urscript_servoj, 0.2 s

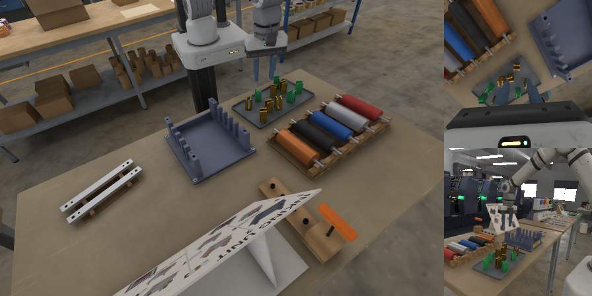R joints -4 31 96 0 53 20, 614 39 186, -1 0 -100, -27 -96 0, 35. Torso joints 568. Base. Camera 1176 -272 552, -66 17 -73, 35 93 -9
servoj([-0.0705, 0.5406, 1.6759, -0.0018, 0.9328, 0.3473])
rq_move(173)
set_torso([0.568])
set_base([0.000, 0.000, 0.0000])

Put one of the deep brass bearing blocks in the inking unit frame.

servoj([-0.0667, 0.6249, 1.6962, -0.0011, 0.8287, 0.3956])
